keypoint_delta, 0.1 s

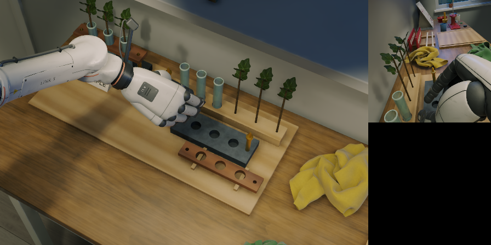R 20 1060 840, 51 74 44, 68 -4 -73, 5, tips 22 48 176, 22 86 178, 9 62 105, -14 57 94, -30 55 85. Camera 1194, 0 81 58, 100 0 0

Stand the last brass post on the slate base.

R456515536512487507515488498t500500500i500500500m500500500r500500500l500500500
